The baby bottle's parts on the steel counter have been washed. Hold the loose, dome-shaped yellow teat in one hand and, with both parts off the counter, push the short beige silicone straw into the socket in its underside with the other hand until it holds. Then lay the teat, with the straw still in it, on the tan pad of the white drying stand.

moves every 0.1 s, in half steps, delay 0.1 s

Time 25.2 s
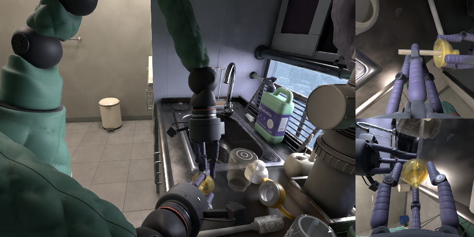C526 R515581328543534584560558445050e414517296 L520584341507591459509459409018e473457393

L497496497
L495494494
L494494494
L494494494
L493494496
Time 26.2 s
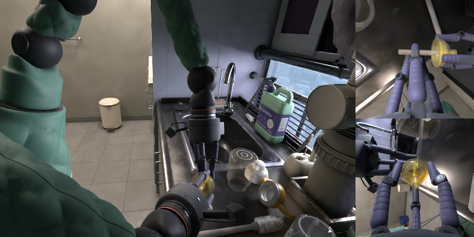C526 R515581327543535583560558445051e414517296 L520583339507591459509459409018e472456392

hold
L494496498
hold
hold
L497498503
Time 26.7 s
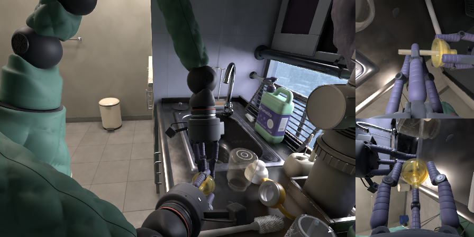C526 R515581327543535583560558445051e414517296 L520583339507591459509459409018e472456392

L500500506
L501502511
L503500511
L503500511500500500500
L503500509
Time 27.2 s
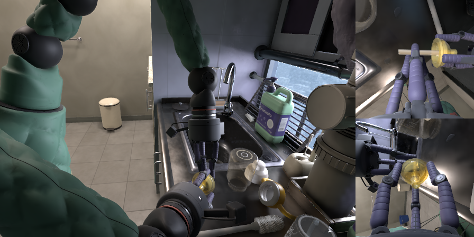C526 R516581329543535583560558445051e414518296 L520584341506591459509459409018e473457393

hold
L504498508
R494490494503500499500
hold
hold
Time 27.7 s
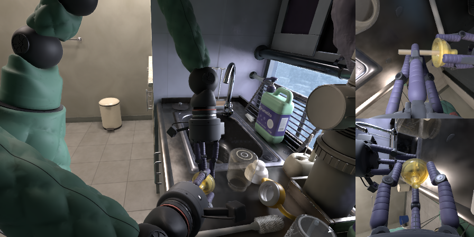C526 R516581329543535583560558444051e414517297 L520584341506591459509459409018e473457393

hold
L499496502
R492490491503498499513 L498496499500500500500
hold
hold
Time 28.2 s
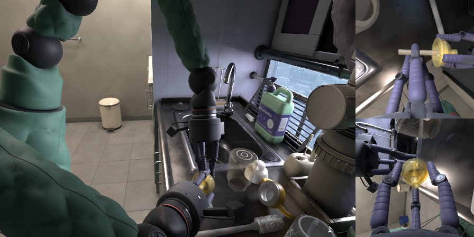C526 R516581329543535583560558444051e414517296 L520584341506591460510459409018e473457393

L499498502
hold
hold
R494496498502500501520 L499498504
R483490486 L507504525501492498500
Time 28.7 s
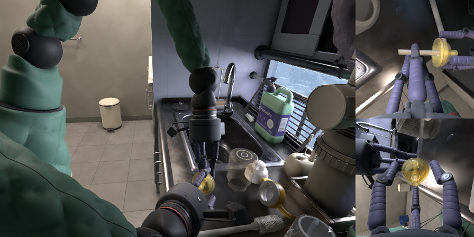C526 R515581328543534584560558445066e414517296 L520584341505591459509459409018e473457393

R472484470500500500500 L516510551503484499500
R463476457 L522510578503472497500
R459476451 L520506596506462495500
R460478454 L516500603506456494500
R464480460 L511496604509454492500
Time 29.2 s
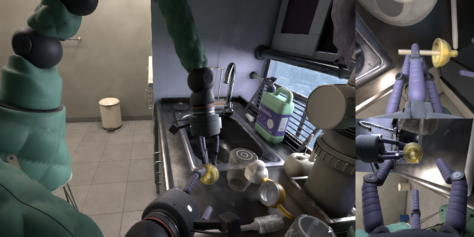C526 R510578321543534583560558445084e411512291 L524587354514592463524460411018e473457398

R475486473 L508492603509454492500
R486490485 L505490604509454492500
L503490604508452494500
L501490603508452494500
L502490601508452494500
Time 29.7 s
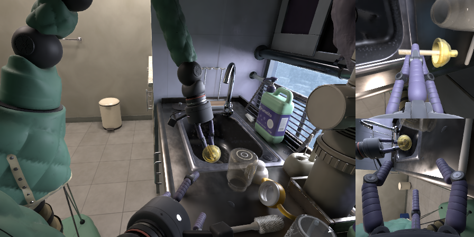C526 R506576316543534584560558445084e409508287 L526585376529592475550463422018e467453405

L501490603507454492500
L501492605506454494500
L500494609506454494500e482502524
L501494611508452494500
L500494613508452494500
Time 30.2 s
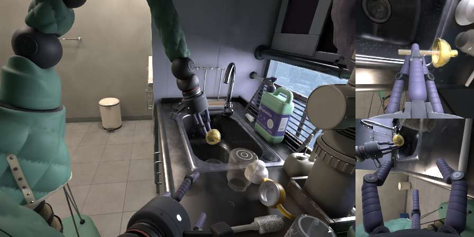C526 R506576316543534584560558445084e409508287 L528584397539592491572464441018e463451411

L502494614508452494500
L502496616506452495500
L503496618506452495500
L502498620506454495500
L506496623506454495500
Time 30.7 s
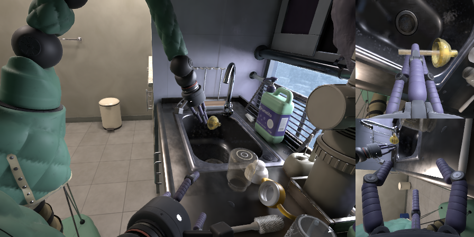C526 R506576316543534584560558445084e409508287 L529583421542590509587463468018e461451416

L505498625506452495500
L506498628506452495500
L506500630504452495500
L506500634504452495500
L508500635504452495500
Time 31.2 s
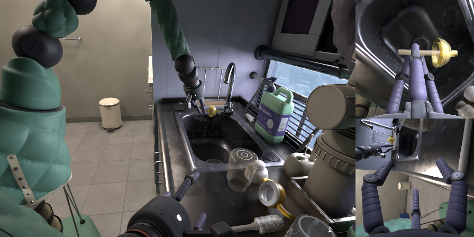C526 R506576316543534584560558445084e409508287 L531584448538589526592461498018e463454422

L508500636503452497500
L510500637503452497500
L512502636503454497500
L517504635503454497500
L528508632503458497500
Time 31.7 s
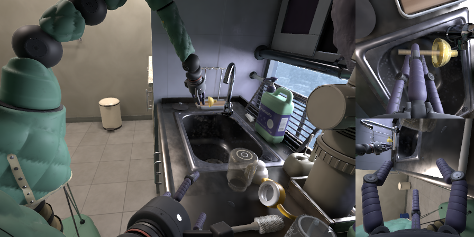C526 R506576316543534584560558445084e409508287 L534585477529587539587459528018e466461430

L538512627503462497500
L548518609503472497500
L552522589503480497500
L547526565503488497500
L536528545
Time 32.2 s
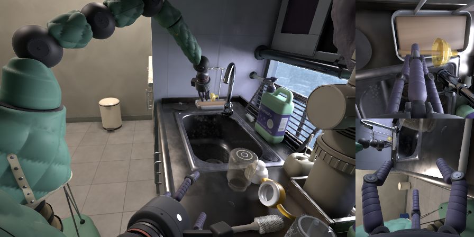C526 R506576316543534584560558445084e409508287 L543589500520586546578457546018e472477438

L523530526501496498500
L514532517501498498500
L508524509
L503512505
hold
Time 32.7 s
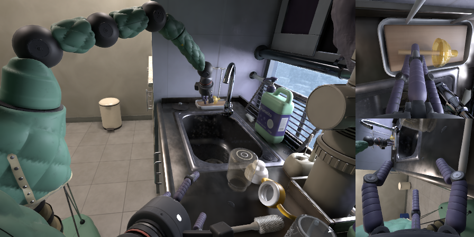C526 R506576316543534584560558445084e409508286 L548595506520586547576456547018e475489441

hold
R497496501
hold
hold
hold
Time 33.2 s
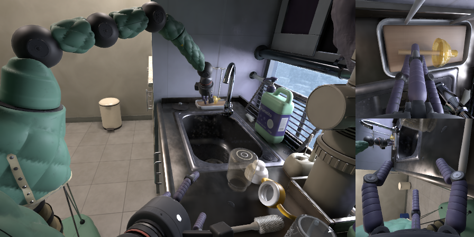C526 R506576316543534584560558445084e409508287 L548595506521586547576456547018e475490441

R500496500
hold
hold
hold
hold
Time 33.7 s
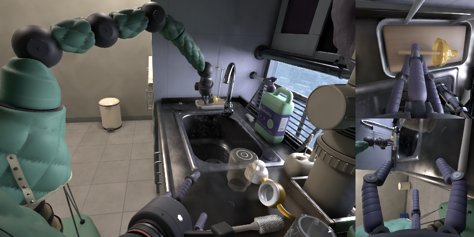C526 R507576316543534584560558445084e409509287 L548595506521586547576456547018e475490441

L498496499500500500500
hold
hold
hold
L496496499500500500514
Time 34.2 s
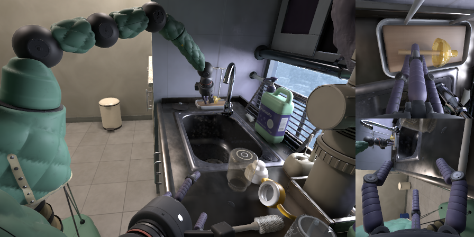C526 R507576316543534584560558445084e409509287 L548595506521586547576456547018e475490441

hold
hold
hold
hold
hold
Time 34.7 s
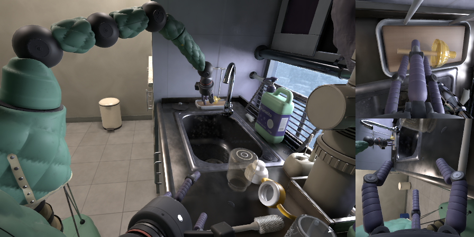C526 R507576316543534584560558445084e409509287 L548595506521586548576455547033e475489441

L495494496
L490478486
L481464475499502502500
L467450465500506500500
L450446457500510500500
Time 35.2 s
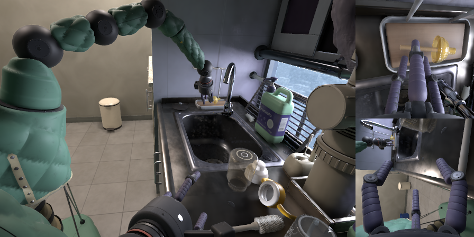C526 R507576316543534584560558445084e409509287 L546592503520586547577456547033e475486440

L433448448500514500500
L420450441500518500500
L416452440498518499500
L421456446497516501500
L434464456497514501500
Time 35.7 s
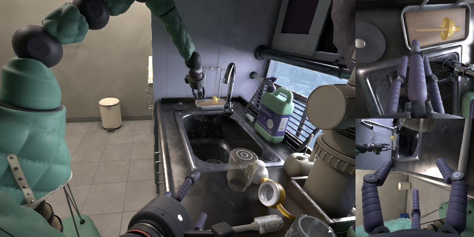C526 R507576316543534584560558445084e409509287 L532582492526585545581455538033e467466436

L451474468499510502500
hold
L486492491500502500500
hold
hold
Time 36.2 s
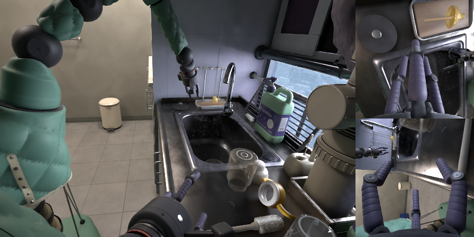C526 R507576316543534584560558445084e409509287 L525578487528586543583456533033e461457433

hold
hold
hold
hold
hold
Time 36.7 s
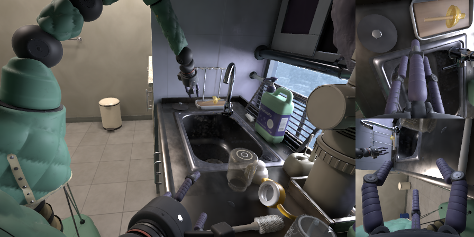C526 R507576316543534584560558445084e409509287 L525578487528586543583456534033e461457433

hold
hold
hold
hold
hold
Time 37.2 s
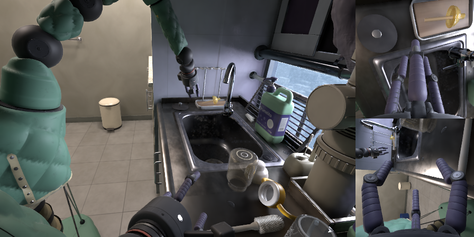C526 R507576316543534584560558445084e409509287 L525578487528586543583456534033e461457433

hold
hold
hold
hold
hold
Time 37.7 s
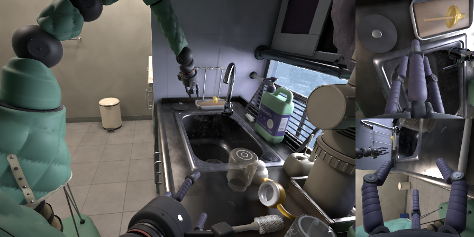C526 R507576316543534584560558445084e409509287 L525578487528586543583456534033e461457433

done
